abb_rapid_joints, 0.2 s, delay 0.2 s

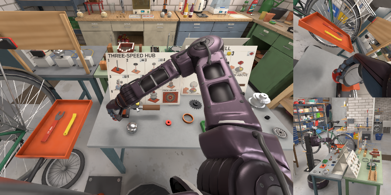R joints 105 37 -126 119 47 -38 69, 469 -47 84, 0 0 -100, 80 60 0, 5, tips 12 30 104, 21 48 106, 4 47 105, -8 34 48, -18 34 44. Torso joints 681. Base. Head -27 47. Camera 122 -38 552, 61 -31 -73, -45 -89 0
MoveAbsJ [104.8,37.4,-126.5,118.9,47.3,-38.2,68.9], vmax, fine, tool0;
g_MoveTo 4.8;
Set_thumb [12.5,30.1,104.4];
Set_index [20.7,48.4,105.8];
Set_middle [4.5,46.7,105.2];
Set_ring [-7.8,34.3,48.3];
Set_little [-17.6,33.8,43.5];
Set_torso [681.2];
Set_base [0.0,0.0,0.0];
Set_head [-26.9,47.1];

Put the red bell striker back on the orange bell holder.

MoveAbsJ [114.1,50.2,-124.7,115.4,81.5,-34.5,25.9], vmax, fine, tool0;
g_MoveTo 0.0;
Set_thumb [14.6,44.5,99.2];
Set_index [18.4,39.7,102.9];
Set_middle [4.4,40.7,102.4];
Set_ring [-8.8,35.3,47.3];
Set_little [-17.6,34.8,42.5];
